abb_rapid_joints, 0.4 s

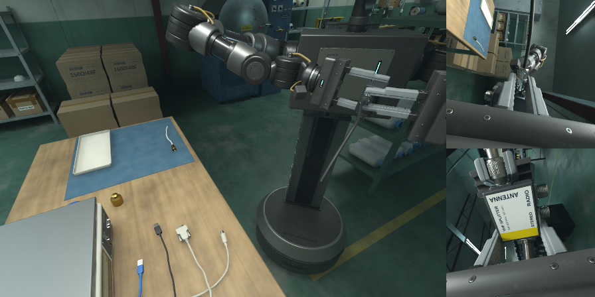R joints -64 140 59 139 18 -25 -1, 441 6 341, 35 93 -7, 8 -10 -99, 55. L joints 83 31 -69 96 -23 39 -13, 521 -22 357, -23 -97 -3, -11 0 99, 17. Torso joints 700. Camera 961 -151 513, -77 -29 -57, -34 94 -3
T_ROB_R: MoveAbsJ [-63.8,140.4,58.9,138.9,18.0,-24.6,-1.1], vmax, fine, tool0;
T_ROB_R: g_MoveTo 54.8;
T_ROB_L: MoveAbsJ [82.9,31.4,-69.1,96.2,-23.3,38.7,-13.0], vmax, fine, tool0;
T_ROB_L: g_MoveTo 17.2;
Set_torso [699.8];

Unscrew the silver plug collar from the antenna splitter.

T_ROB_R: MoveAbsJ [-62.5,140.5,58.5,139.0,17.0,-24.9,1.0], vmax, fine, tool0;
T_ROB_R: g_MoveTo 44.7;
T_ROB_L: MoveAbsJ [117.5,21.8,-88.5,91.6,-52.1,36.0,-16.1], vmax, fine, tool0;
T_ROB_L: g_MoveTo 0.5;
